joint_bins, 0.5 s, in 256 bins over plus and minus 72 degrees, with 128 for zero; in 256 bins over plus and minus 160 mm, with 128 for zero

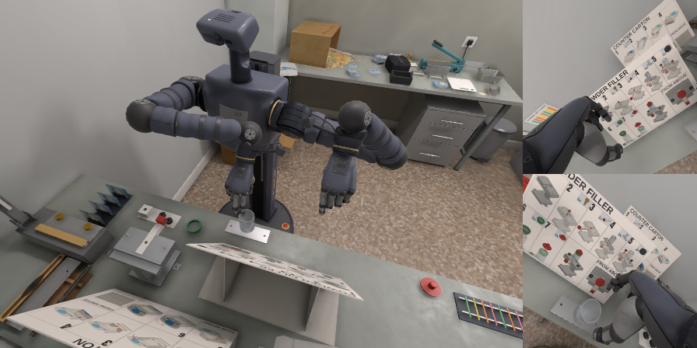R joints 105 -13 -92 106 68 -93 110, 347 184 184, -1 0 -100, 98 18 -1, 76, tips 15 1 124, 24 92 126, 6 92 125, -10 40 66, -21 39 59. L joints 143 104 -96 132 89 -102 36, 332 422 312, 0 -1 -100, -99 -17 0, 29, tips 15 -17 124, 15 -77 125, 6 -43 74, -10 -41 66, -22 -39 59. Torso joints 666. Base. Camera 752 461 811, -62 -33 -72, -48 88 0

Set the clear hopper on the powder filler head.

120 127 127 128 121 125 128 202 128 128 128 128 128 128 128 128 128 128 128 128 128 128 128 128 128 128 128 128 128 128 77 128 128 128 128 128 128 128 128 128 128 128 128 128 128 128 128 128 128 128
